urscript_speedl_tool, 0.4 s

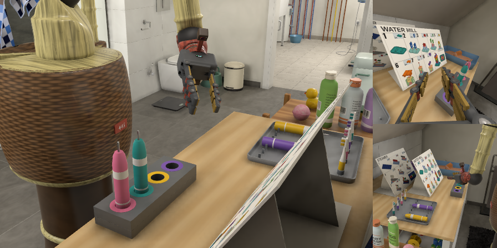R 40 282 791, 10 34 -94, -97 -19 -17, 38. Base. Camera 1262, 0 39 92, 100 0 0

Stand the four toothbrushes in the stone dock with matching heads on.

speedl(in_tool([-0.002, -0.267, -0.117, 0.54, -0.85, -0.57]), a=5)
rq_move(181)
set_base([0.000, 0.000, 0.000])
